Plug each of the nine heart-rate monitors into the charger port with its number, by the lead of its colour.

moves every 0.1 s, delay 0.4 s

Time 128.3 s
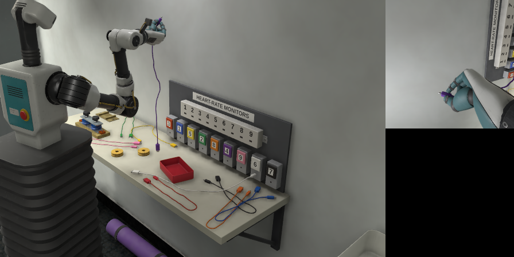C524 R465580708503459591579557522000t515538624i516558625m507545563r490543556l478541551e428662675

R489495497493490485500
R487496498493490485500
R486497500493489485500
R483497502493488485500
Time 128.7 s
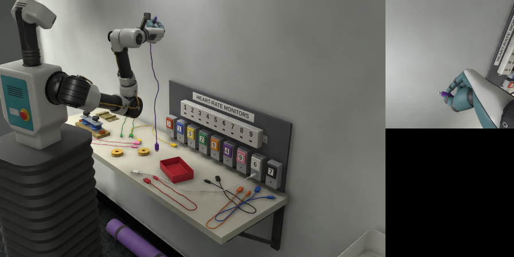C524 R461579710486469594586542527000t515538624i516558625m507545563r490543556l478541551e434662672

R482497503493488485500
R481498504494487485500
R480498504494486486500
R479498502495486487500
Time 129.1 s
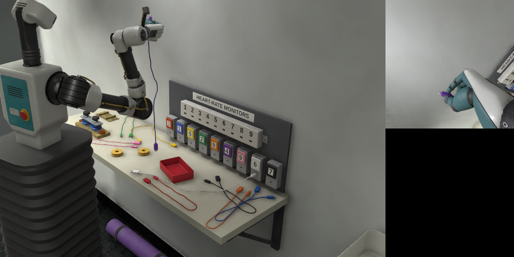C524 R456579710468483593589527536000t515538624i516558625m507545563r490543556l478541551e445660665

R477498500495486487500
R476499499495485489500
R474499498495484490500
R473499497496483492500t506529486
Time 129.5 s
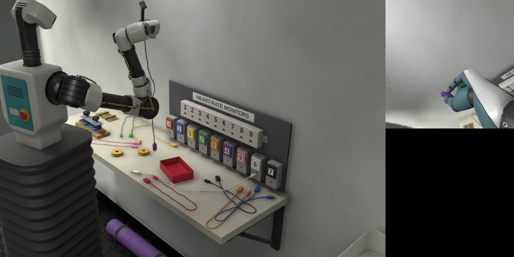C524 R449579711450500587586514550000t515538624i516558625m507545563r490543556l478541551e452657660

R471499496496483493500
R470501495496482495500
R469502495496482496500
R469504495496483498500
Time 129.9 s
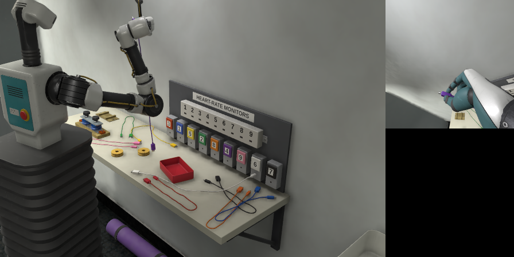C524 R439580710434515574575505566000t515538624i516558625m507545563r490543556l478541551e457653657

R470505496496484499500
R471506496495485500500
R473508496494485501500
R475509496494487502500
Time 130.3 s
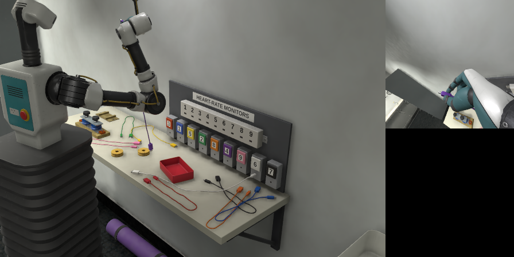C524 R427581708420524555557504582000t516538624i516558625m507545563r490543556l478541551e459650655

R477510497494488503500
R479510497494489503500
R481510498494490504500
R484510499495492504500
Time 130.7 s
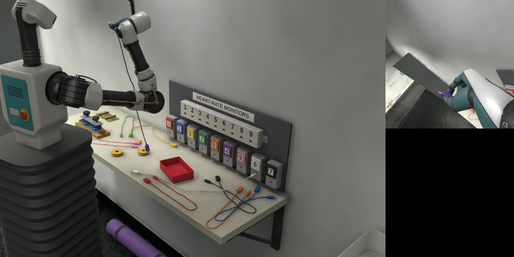C524 R416584706410527535539510592000t516537624i516558625m507545563r490543556l478541551e457650658

R487510499495494503500
R490509499495495502500
R492509500495496502500
R494509501496498502500
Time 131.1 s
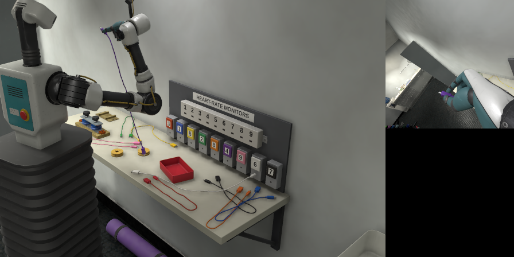C524 R409588704405525520525518595000t516538624i516558625m507545563r490543556l478541551e454653660

R496508501496499501500
R498505500
R498503500498499500500
R498502500
